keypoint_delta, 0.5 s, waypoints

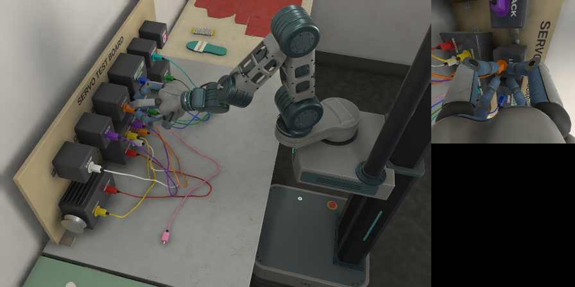R -223 875 898, -91 35 24, -5 -66 75, 29, tips 0 -25 156, 23 0 155, 0 22 156, -22 0 156. Base. Camera 1932, 1 76 65, 100 -1 0

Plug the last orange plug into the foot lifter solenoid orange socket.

R500505500499494507501507492t500506501i496500502m500495502r504500502 B500500500
